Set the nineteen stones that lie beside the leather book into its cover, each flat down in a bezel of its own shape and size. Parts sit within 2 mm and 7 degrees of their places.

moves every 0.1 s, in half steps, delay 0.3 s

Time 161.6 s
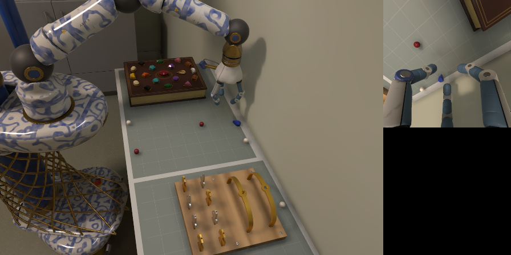C546 R546657437501600501580499560047t500468646i528516647m473516647e464575448

R522540482500524496500
R510528494500512498500
R504518500
R500508500
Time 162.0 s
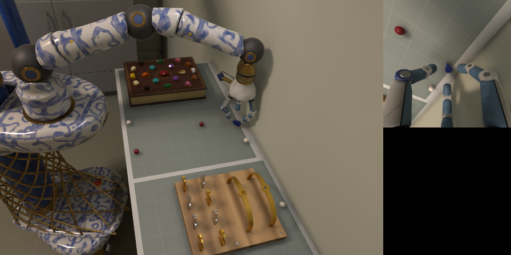C546 R556665428503600501595497531047t500468646i528516647m473516647e474590440

hold
hold
hold
R500512498500504500500t500502500i497499500m503498500
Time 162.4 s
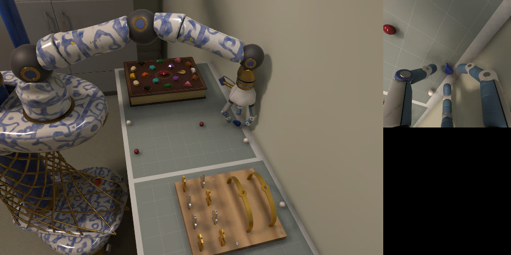C546 R557669428503600501596497528047t500468646i528516647m473516647e475593439

R500522498500506500500t500505500i495497500m504497500
R500524498m504497500
R500518500500502498500t500505500i495497500m505497500
R500510500t500505500i495497500m505498500
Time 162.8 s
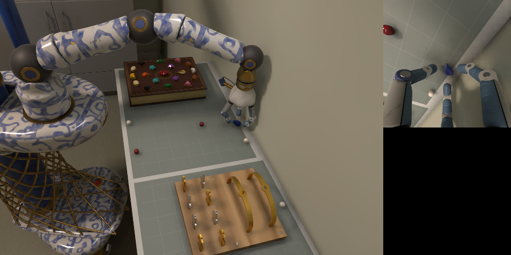C546 R557670428503600501596497526045t500469646i526515647m474515647e475594439

Rt500505500i495497500m505498500
Rt500505500i495497500m505497500
Rt500505500i495497500m505497500
Rt500505500i495497500m505497500
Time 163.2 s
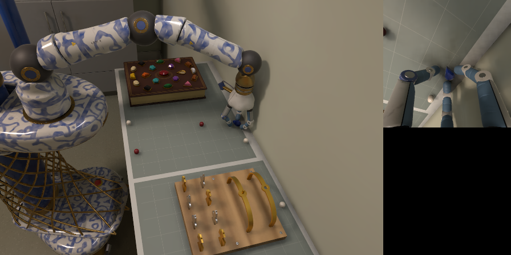C546 R557674428504600501597496525032t500476646i520512647m479512647e475595440

Rt500505500i497499500m502499500
Rt500505500i500500499m500500499
Rt500505500
Rt500505500
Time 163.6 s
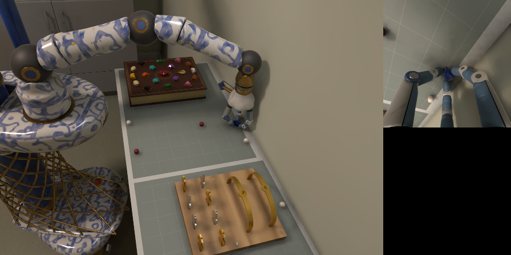C546 R557674428504600501597496525021t500482646i517509647m483509647e475595440

R500496500t500505500i499500500
R498482500t500501499i496499499m503498499
R494464502t500503498i492496497m508496497
R480452506i491495496
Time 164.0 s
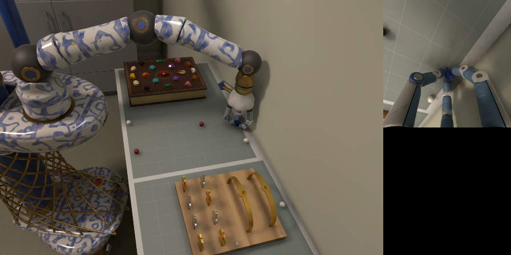C546 R557674428504600501597496525019t500488647i517509647m482510647e475595440

R464448512t500503498i492496496m508497497
R444452518
R426458527m507498497e442422548
R410464539i493497497e428420554
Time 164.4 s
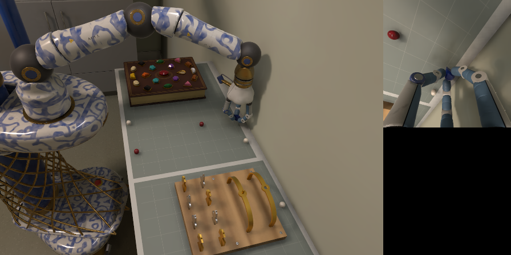C546 R554666428505600501597495525016t500489646i516508647m484508646e473589441

R398470551500494502500e418420549
R394478563500478502500
R399484575498462502500
R411490589498454504500
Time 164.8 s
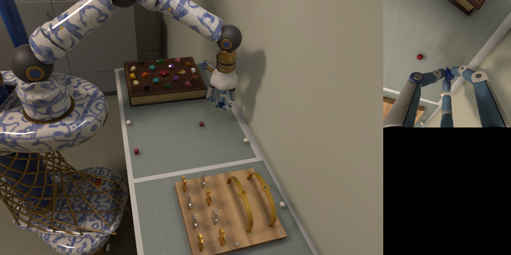C546 R538657435505600501597495525016t500489646i516508646m484508646e461572450

R421494603500452504500
R437498610500450502500e450480526
R449500616500452502500
R461504612500456502500
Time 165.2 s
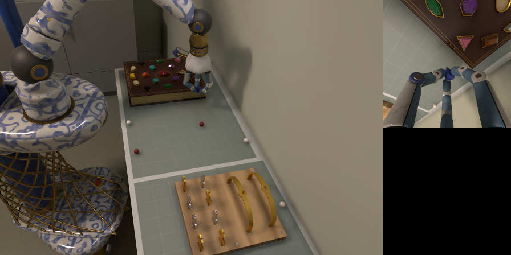C546 R517654452505600502586495551016t500489646i516508646m484508646e443558457

R471506600500460502500
R481510574500472500500
R488512546500486500500i492498497m508499497
R494512522502494500500
